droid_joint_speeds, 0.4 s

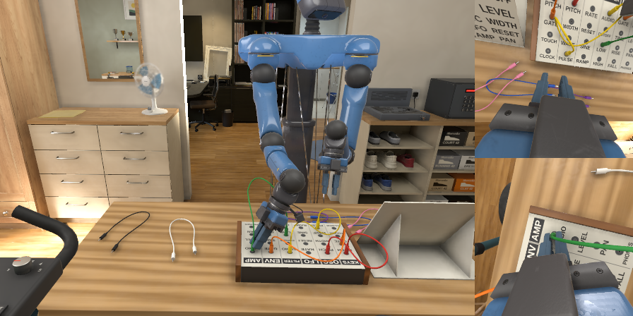R joints -5 43 51 -30 -84 73, 718 -266 888, 21 -48 -85, -92 -39 -1, 10. L joints -28 16 115 -5 -109 23, 517 6 969, 37 -11 -92, -6 -99 9, 24. Torso joints 667. Base. Camera 1521 -324 1469, -94 0 -35, -1 100 1

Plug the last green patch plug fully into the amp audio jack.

[0.00, -0.01, 0.08, 0.01, -0.05, -0.04, 0.76, 0.00, -0.01, 0.01, 0.00, 0.00, 0.00, 0.74, 0.002, 0.000, 0.000, 0.000]
